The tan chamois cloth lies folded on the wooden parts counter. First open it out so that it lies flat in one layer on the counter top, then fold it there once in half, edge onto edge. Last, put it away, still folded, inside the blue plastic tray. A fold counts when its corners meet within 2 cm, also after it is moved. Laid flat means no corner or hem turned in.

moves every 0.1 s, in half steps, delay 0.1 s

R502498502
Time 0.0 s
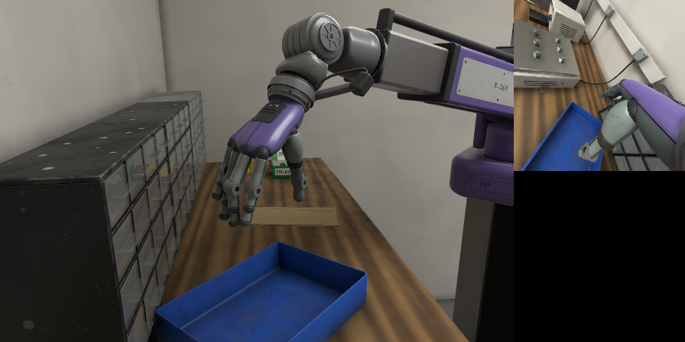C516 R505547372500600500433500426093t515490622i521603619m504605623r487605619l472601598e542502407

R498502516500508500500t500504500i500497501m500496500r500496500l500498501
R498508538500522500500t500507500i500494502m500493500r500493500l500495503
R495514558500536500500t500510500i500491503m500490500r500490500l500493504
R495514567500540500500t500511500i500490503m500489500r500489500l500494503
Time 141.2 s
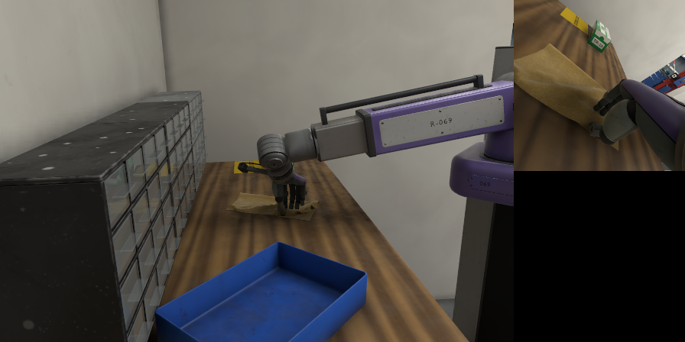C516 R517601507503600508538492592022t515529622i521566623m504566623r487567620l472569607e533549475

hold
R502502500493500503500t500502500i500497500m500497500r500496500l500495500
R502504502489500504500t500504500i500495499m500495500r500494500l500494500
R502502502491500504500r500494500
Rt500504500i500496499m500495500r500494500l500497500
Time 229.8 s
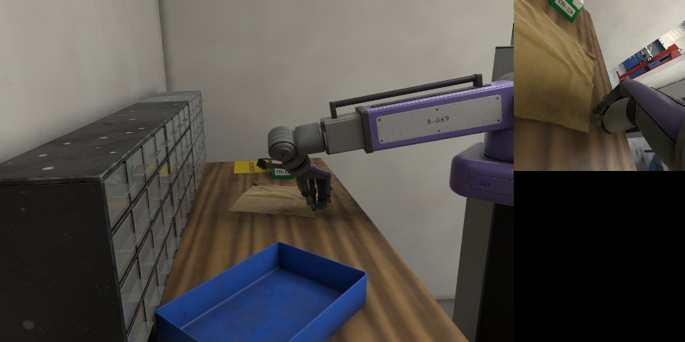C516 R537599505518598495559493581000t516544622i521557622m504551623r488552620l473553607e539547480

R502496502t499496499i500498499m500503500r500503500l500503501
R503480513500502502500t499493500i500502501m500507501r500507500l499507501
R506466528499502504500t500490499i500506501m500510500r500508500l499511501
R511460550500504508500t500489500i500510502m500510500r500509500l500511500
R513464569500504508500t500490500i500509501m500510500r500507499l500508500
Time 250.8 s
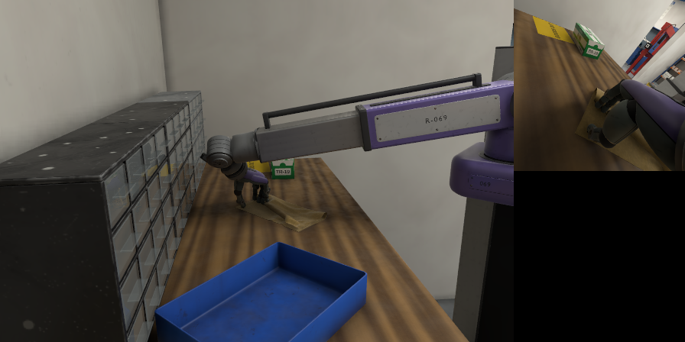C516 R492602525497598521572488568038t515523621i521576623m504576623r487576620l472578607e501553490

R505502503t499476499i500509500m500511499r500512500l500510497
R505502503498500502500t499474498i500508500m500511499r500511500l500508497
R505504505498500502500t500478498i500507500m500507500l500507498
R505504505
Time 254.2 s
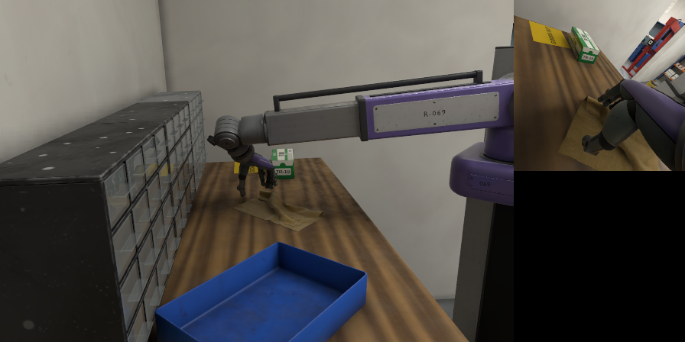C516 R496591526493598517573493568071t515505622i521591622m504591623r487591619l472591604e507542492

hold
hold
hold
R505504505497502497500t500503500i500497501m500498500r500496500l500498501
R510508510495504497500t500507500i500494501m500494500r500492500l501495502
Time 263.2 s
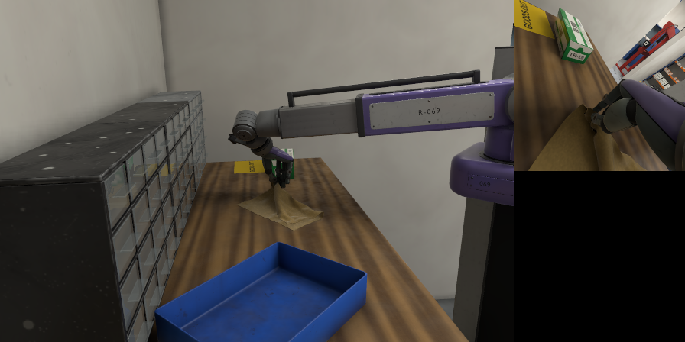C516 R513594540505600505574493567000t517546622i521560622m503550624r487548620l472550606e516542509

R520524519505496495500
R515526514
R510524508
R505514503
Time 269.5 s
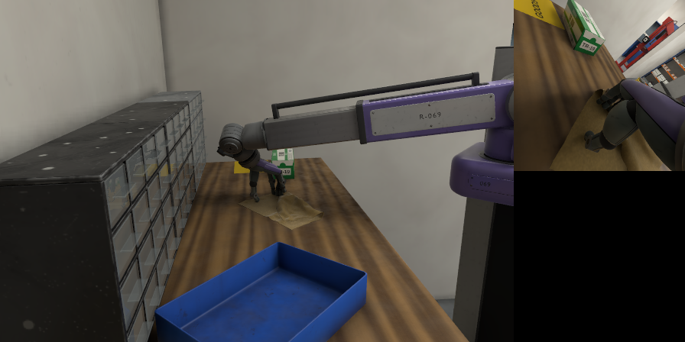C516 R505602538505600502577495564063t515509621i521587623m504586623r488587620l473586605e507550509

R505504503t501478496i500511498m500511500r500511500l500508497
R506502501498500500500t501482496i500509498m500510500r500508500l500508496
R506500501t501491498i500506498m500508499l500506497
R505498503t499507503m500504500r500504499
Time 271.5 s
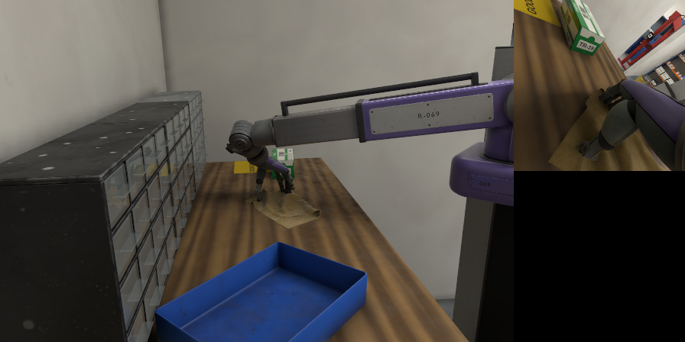C516 R509602542502600499577499564086t515496622i521596621m504598623r488594619l472593603e513549514

Rr500496500l500497501
hold
hold
hold
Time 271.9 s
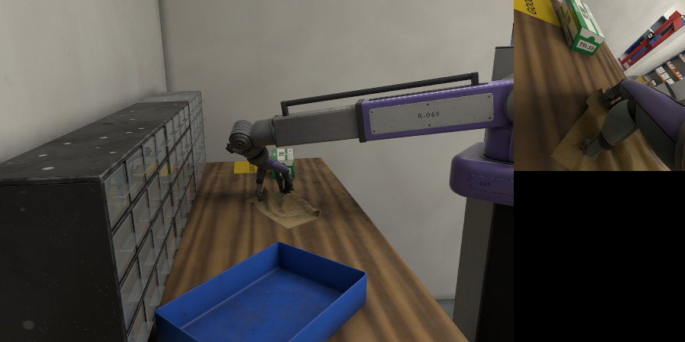C516 R509602542502600499577499564079t515500622i521593622m504595623r488590619l472590604e513549514

R500496500t500501500r500499500
R500490500
R500480500
R502472498t500499500i500502500m500501500r500507500l501504498
R502478498t500495500i500506499m500505500r500511500l500507497
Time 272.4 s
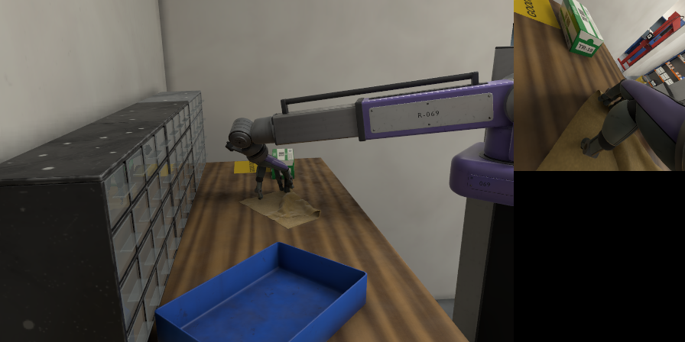C516 R509600542502600499577499564078t515501622i521593622m504595623r488589619l472590604e513547514

Rt500492500i500508498m500508500r500510501l500508496
Rt500492500i500507498m500508500r500509500
hold
hold
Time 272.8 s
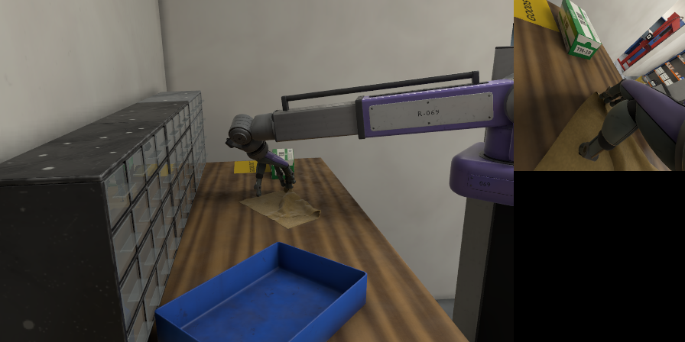C516 R509598542502600499577499564092t515494622i521600620m504601623r488601620l472598600e513545514

R502498500t500501500i500499500r499500500l500503499
R503490505502498498500t500504500i500496501m500497500r500496500l500501500
R506482511505498495500t500508500i500493502m500493500r500492500l500498502
R507480514506498493500t500510500i500493502m500490500r500490500l500494503
R507482514506500493500t500511500i500494502m500489500r500489500l500492504
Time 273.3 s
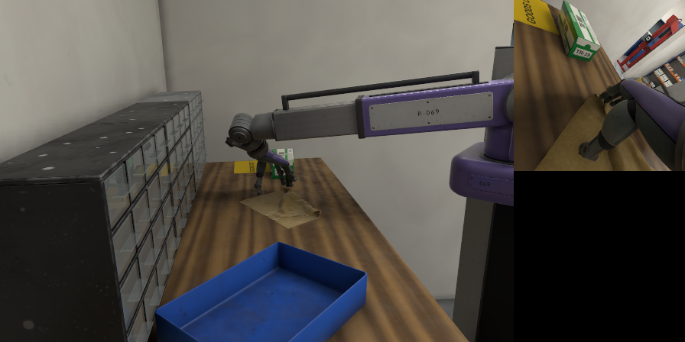C516 R510597543503600501576497564089t515495622i521598621m504601623r488600620l472599600e513544514

Rt500512500i500493502m500489500r500489500l501492504
R503494503t500511500i500491501m500489500r500489500l501493503
Rt500509500i500490501m500489500r500489500l501492503
Rt500506500i500489500m500489500r500489500l500491503
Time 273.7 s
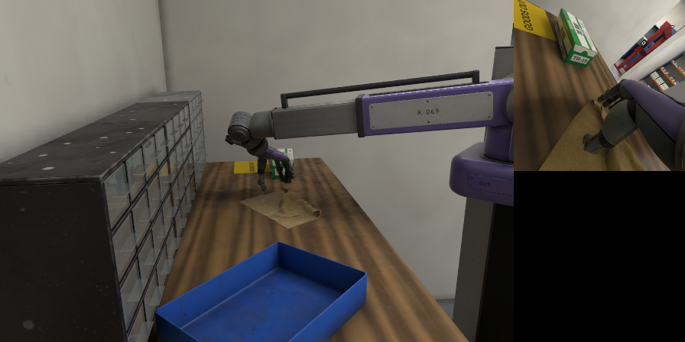C516 R511595545506600503576493564065t515509622i521589623m504587623r488586620l472590604e513544515

Rt500505500i500489500m500489500r500494500l500490503
Rt500505500i500490500m500494500r500495500l500490502
Rt500506500i500496500m500495500r500496500l500495501
Rt500507500i500497500l500496501
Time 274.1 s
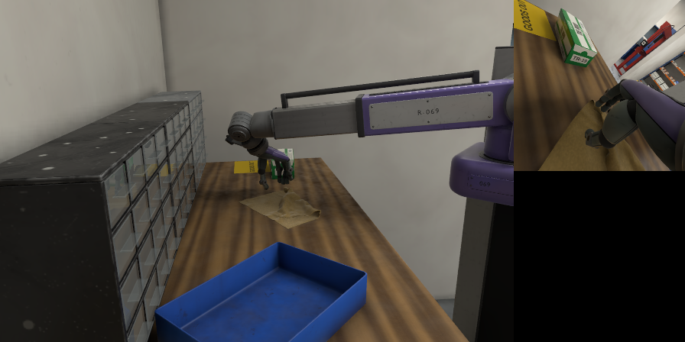C516 R511595545506600503576493564044t515516622i521576623m504575623r488577620l472579607e513544515

Rt500500499i500497499m500497499
Rt500496500i500498500m500500499l500499500
Rt500498500
Rt500504500m500501500
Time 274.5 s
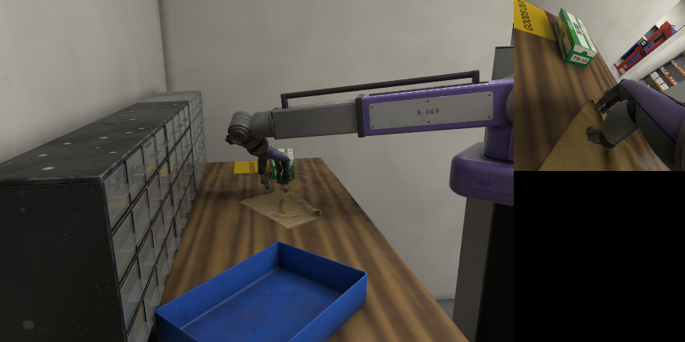C516 R511595545506600503576493564037t515520622i521572623m504572623r488573620l472575608e513544515

Rm500499500
Rt500502500m500500501
Rt500501500
hold
Rt500501500
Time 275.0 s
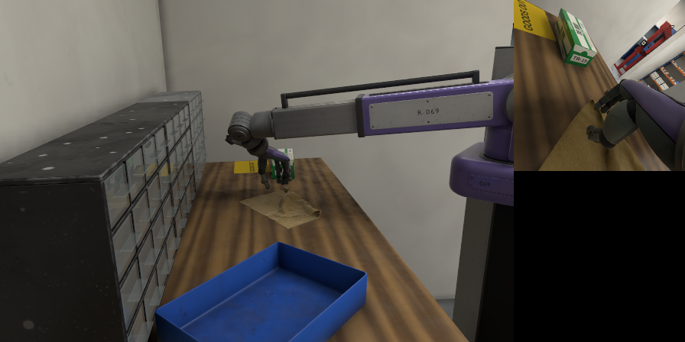C516 R511595545506600503576493564036t515522622i521572623m504572623r488573620l472575608e513544515

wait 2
R515502507500502502500
R527504516499504504500
R539506525499506506500
R539506525499506506500
R538506523
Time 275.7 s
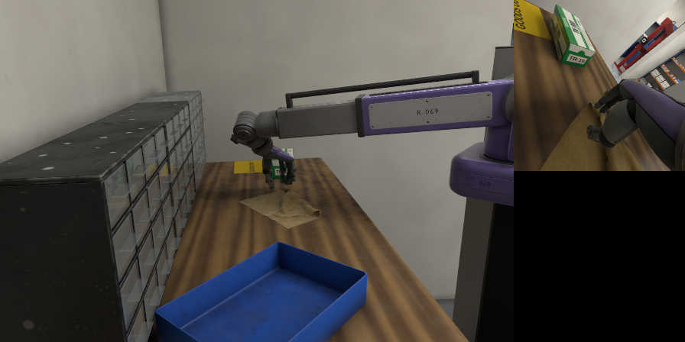C516 R514595547505600503577494563035t515522622i521572623m504573623r488573620l472575608e517544517

R531506519500504502500
R518504510
R507500504
hold
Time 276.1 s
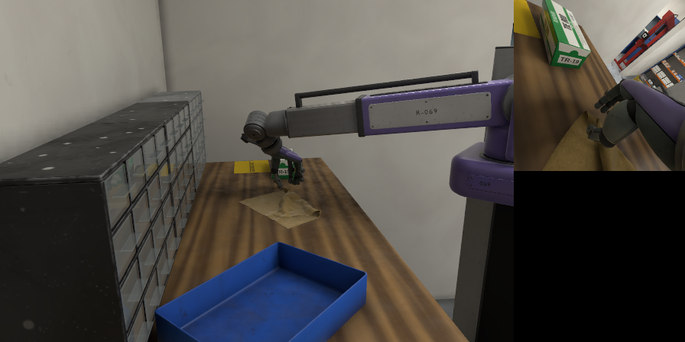C516 R521597552502600502580497560035t515522622i521572623m504573623r488573620l472575608e523544521

hold
R500508500
R502518500
R502522500
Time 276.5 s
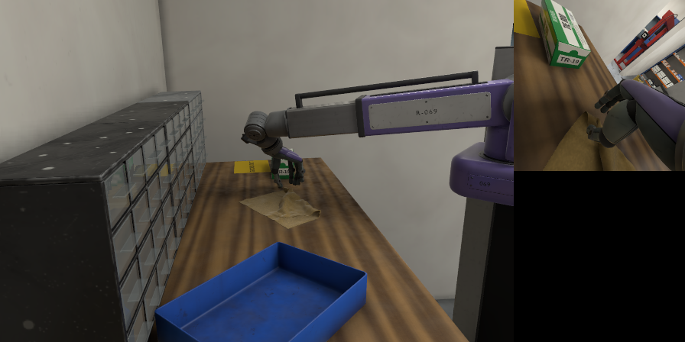C516 R521598552502600502580497560035t515522622i521572623m504573623r488573620l472575608e523545521

R502518500
R500510500
hold
hold
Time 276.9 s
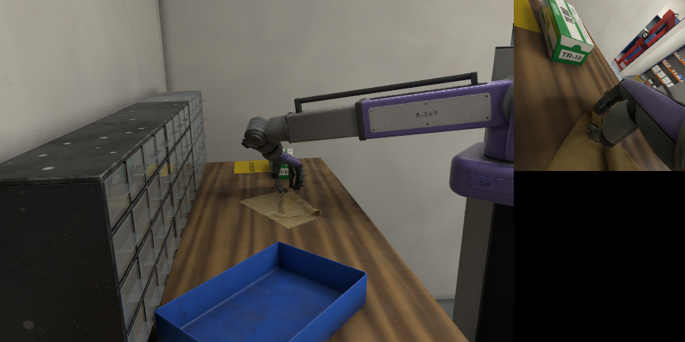C516 R521601552503600502580497560035t515522622i521572623m504573623r488573620l472575608e523548522

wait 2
Rt500503500i500496500m500495500r500496500l500497500
R500498500500500502500t500505500i500494500m500494500r500494500l500495500
Ri500494500m500494500
Rt500504500i500494500m500494500r500494500l500494500
R502498498500500502500t500504500i500494499m500494499r500494500l500494500
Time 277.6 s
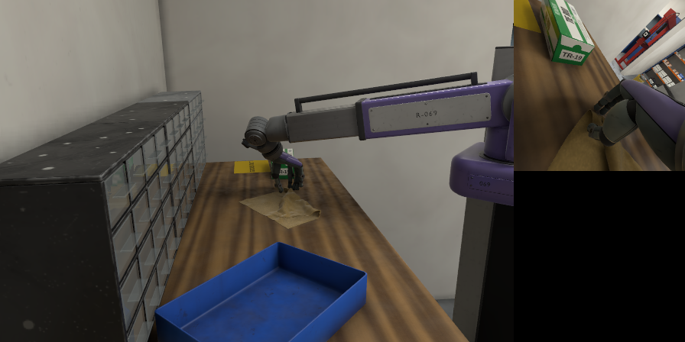C516 R521601552502600502580497560027t515526622i521568623m504568623r488569620l472571608e523548522

Rt500504500i500494499m500494499r500494500l500494500
R502498498498500502500t500504500i500495499m500494500r500494500l500495500
R500500498498500502500t500504500i500498500r500494500l500495500
R500500500497500503500t500504500m500496500r500494500
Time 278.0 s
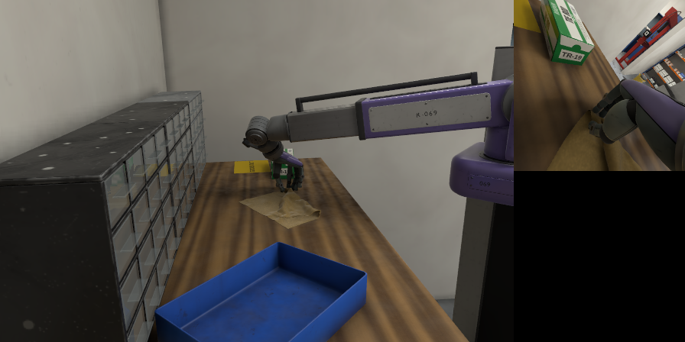C516 R521601552501600501580499560015t515530622i521560622m504560623r488561620l472564608e524548522

Rt500505500m500495500r500494500l501496500
R502498500497500503500t500505500i500498500m500494500r500494500l501496500
R502498498497500503500t500505500i500496499m500495500r500494500l500495500
R502498498497500503500t499505500i500495499m500494500r500494500l500495499
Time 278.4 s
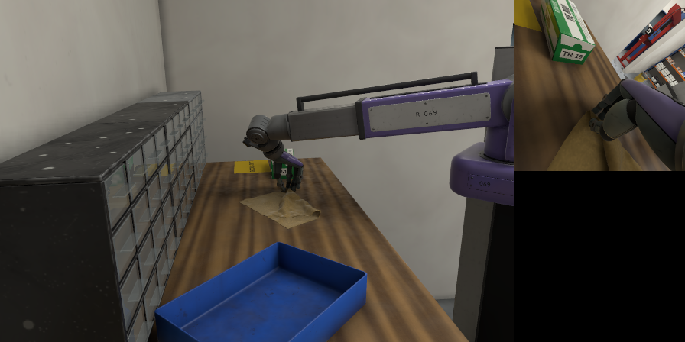C516 R521601552499600500580501560008t516535622i521560622m504556623r488555620l472560608e524547523

Rt499505500i500496499m500494500l500495499
Rt500505500i500497499l500495499
Rt500506500i500496499l500499500
Rt500507499
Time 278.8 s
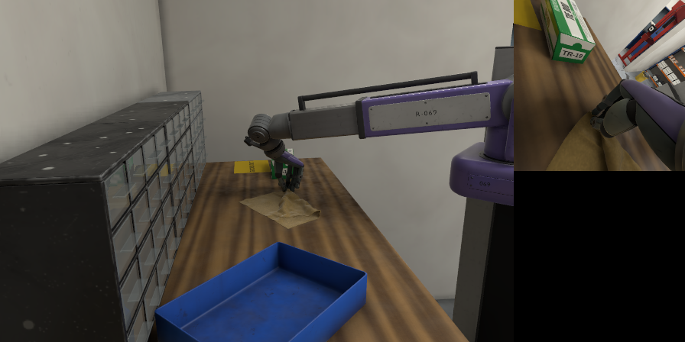C516 R521601552498600498580503560000t515539623i521555621m504550624r488548620l472553607e525547523

Rt500508499i500498500l500498500
Rt500503498i500496498
Ri500495498
Ri500496499
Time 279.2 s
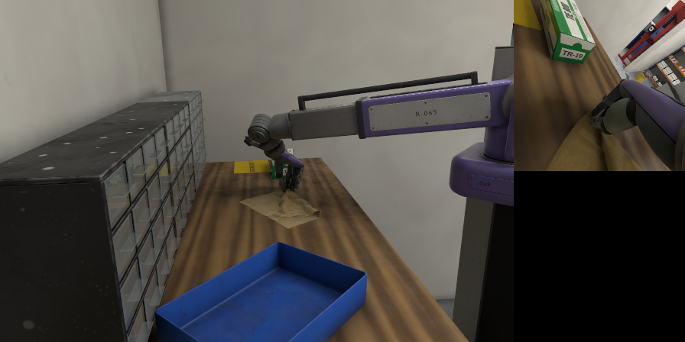C516 R521601552498600498580503560000t515540624i522554621m504550625r488548620l472551606e525547523

Ri499506502
Rt500503499
R498492498i499502501
R493480496i500496499
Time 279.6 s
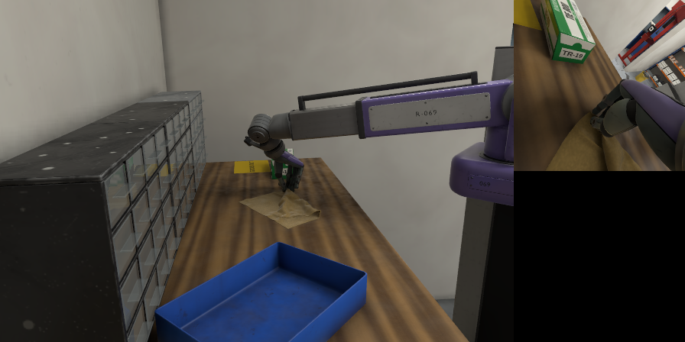C516 R521601552498600498580503560000t515539623i521558622m504549624r488548620l472550606e525547523

R487470493i500496499
R482464490i500496499
R479464485i500496499
R477464483
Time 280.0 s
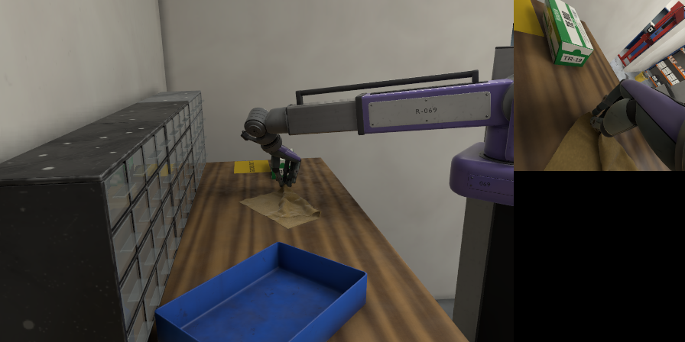C516 R518596551498600498580503560000t515539623i521554621m504549624r488548620l472550606e523543522

R475468482i500496499
R473470482i500496499
R473472482i500496499
R477476483t500509497i500497499m501497498
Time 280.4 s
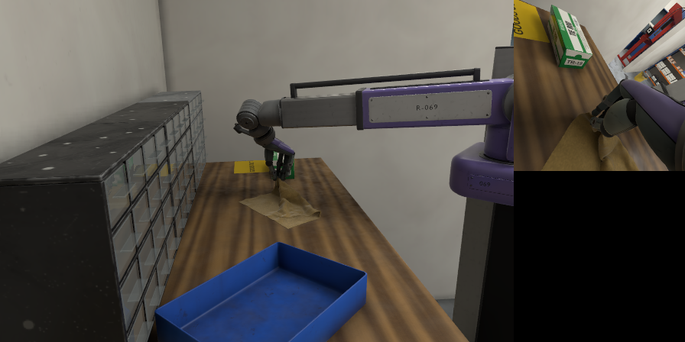C516 R513590547498600498580503560000t515539623i521552620m504549624r488548620l472550606e519537520

R484482488t501515494i499495498m501495497
Rt502519492i499492497m501494497
hold
hold
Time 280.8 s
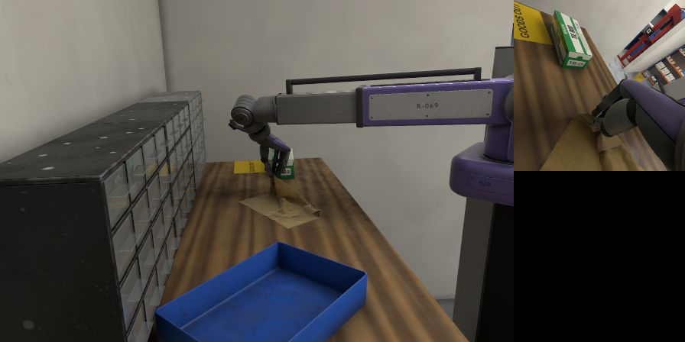C516 R510587546498600498580503560000t516540623i522553620m504549624r488548620l472550606e515535518

R500498498
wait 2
R490490492499500504500
R477484485501500506500
R464480476500500508500
R459484472500500508500
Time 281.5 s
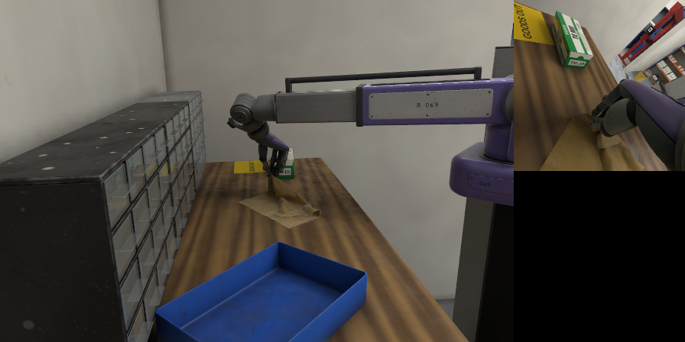C516 R508585544496600498580505560000t516540623i522553620m504549624r488548620l472550606e514533517

R456488470500500510500
R457494472500500510500
R461498473
R468498479499500504500
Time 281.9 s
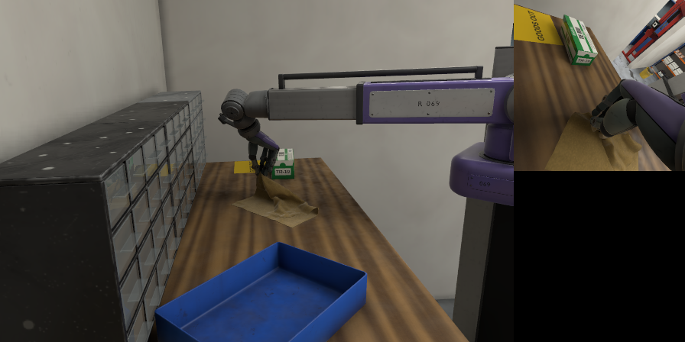C516 R500583539490599498579509560000t516540623i522553620m504549624r488548620l472550606e509530513

R480498487
R493498494
hold
hold
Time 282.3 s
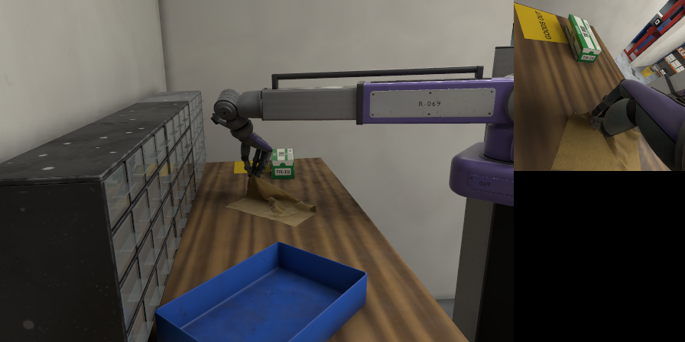C516 R495583536488599498579511560000t516540623i522553620m504549624r488548620l472550606e505530511

hold
R493502494492498510500
R486506491485494519500
R480510489480494524500
R478512489478492526500
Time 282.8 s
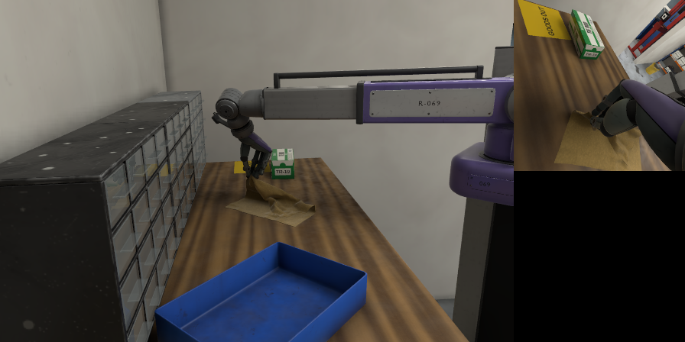C516 R493584535482598493577518561000t516540623i522553620m504549624r488548620l472550606e507530512

R478516489477492528500
R480516489479492528500
R482518490480494526500
R481520492480494524500
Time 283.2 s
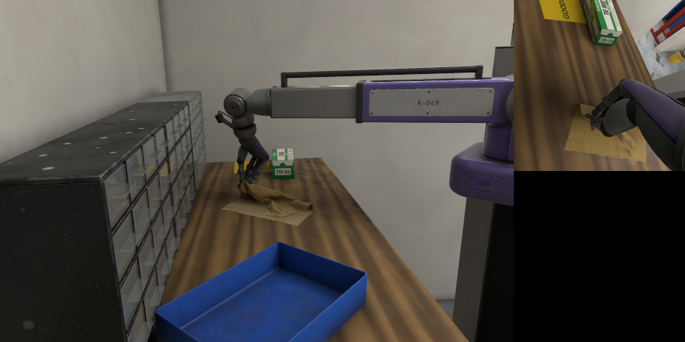C516 R489587533469593480570537561000t516540623i522553620m504549624r488548620l472550606e512530516

R482520490484494519500
R484516490489496514500
R491510494
R498502498497500503500
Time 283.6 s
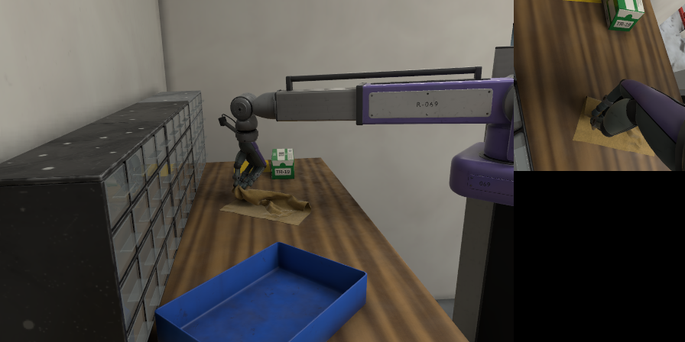C516 R484591531456584467561555558000t516540623i522553620m504549624r488548620l472550606e515533519

hold
hold
hold
R503508507505498497500
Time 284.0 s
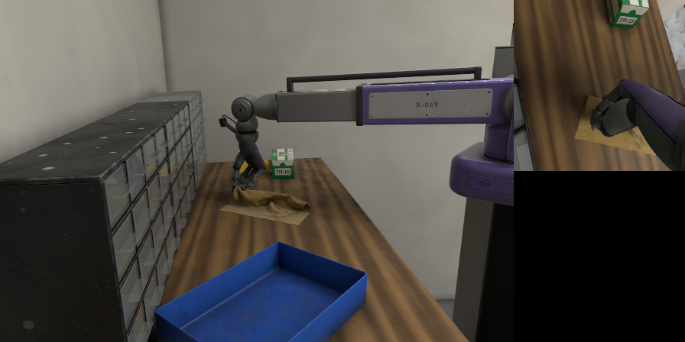C516 R484591531455582466560556557000t516540623i522553620m504549624r488548620l472550606e516533520

R505516515508496493500
R506524518510496490500
R507526514510496490500
R506526510508496492500
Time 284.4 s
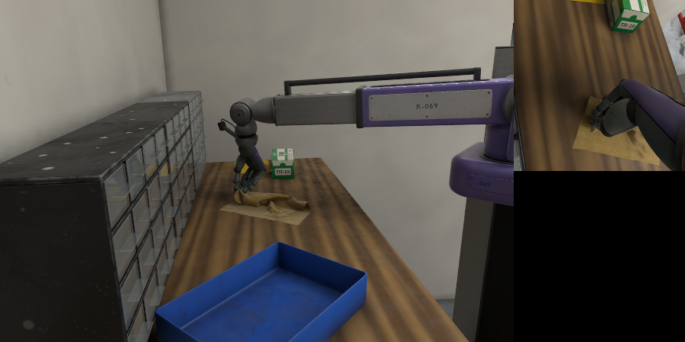C516 R485595533459586469561551561000t516540623i522553620m504549624r488548620l472550606e514536520

R505524505505498495500
R503514503
R502506500
hold
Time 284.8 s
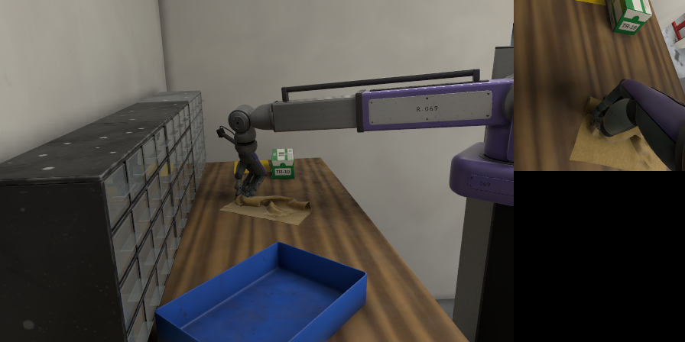C516 R485599535462588471562547563000t516540623i522553620m504549624r488548620l472550606e513540520

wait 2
R502496500t501515493i499494498m500496497r500502500l500502500
Rt500503497i499503501m499508501r499508501l498508502
R503496503t499489499i500513502m499516499r500516501l499517502
R505496505t500485499i500516502m500518500r500520500l500516501
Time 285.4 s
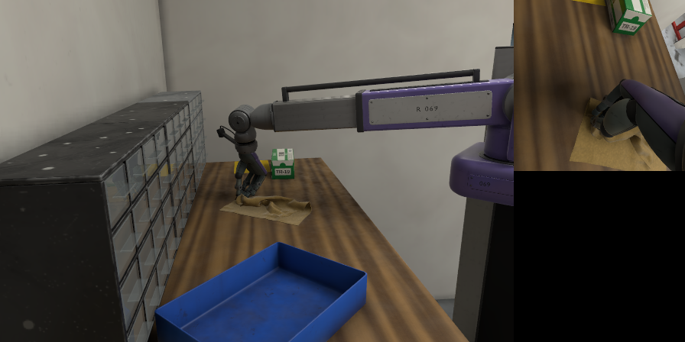C516 R485599535462588471562547563000t515541622i521554621m504552624r487552620l471554607e513540520

R508494508t500484500i500514501
R508492508t500491500i500508500m500508499l502505500
R508490508m500504499r500503499l501505500
R507486508t500499501i500501500
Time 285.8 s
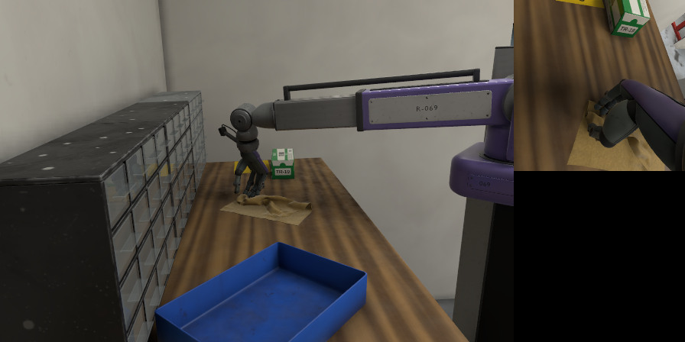C516 R487598537462588471562547563029t515525621i521570623m504569623r488570620l472568608e514539521

R507478506
R505470503
R507458497503498495500l500501500
R508446492506498491500
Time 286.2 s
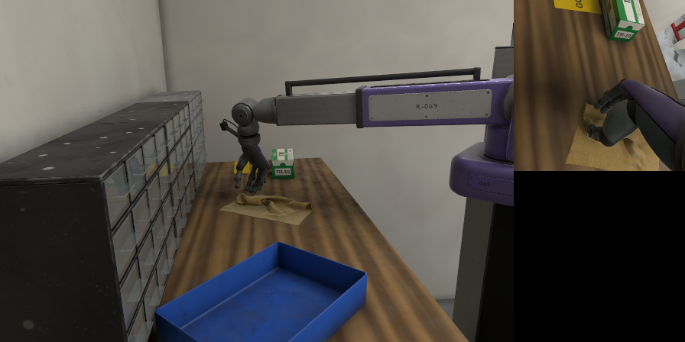C516 R488594538462588472562547563031t515524622i521570623m504570623r487570619l472572608e515536522

R515438479509498488500
R524438466510498484500
R535446453510498482500
R541458444510496482500
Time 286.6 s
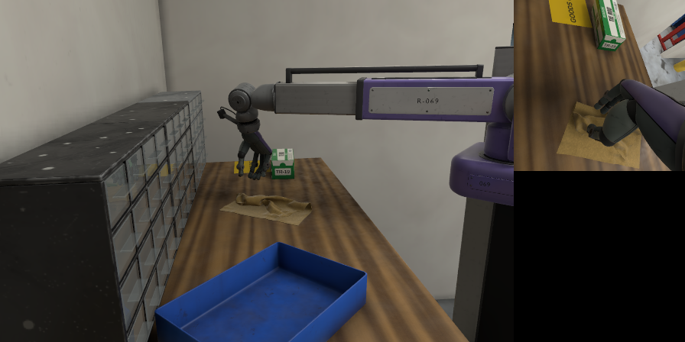C516 R491582534471593476565537567031t515525622i521570623m504570623r487570619l472572608e514527517

R544468440510498484500
R544476440507498485500
R538482451
R529486461
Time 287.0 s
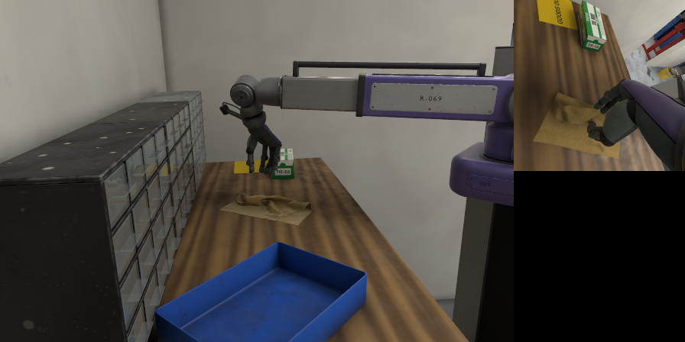C516 R500577523481596482567526569031t515525622i521570623m504570623r487570619l472572608e517522505

R517492479
R508496490
hold
hold
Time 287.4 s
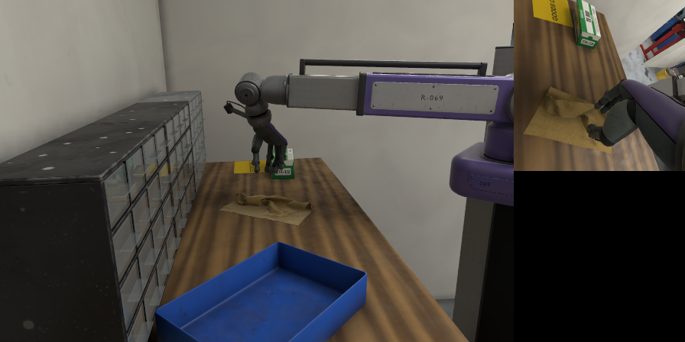C516 R503575519482597481567526569031t515525622i521570623m504570623r487570619l472572608e521521500

hold
R489506502507486497500t500501500r500498500
R477514503511472494500t500506499i500497500m500499500l500498500
R470518504515464495500t500502500i500499500r500499500l500502500
R470518504515464495500t500503499i500498500l500498500
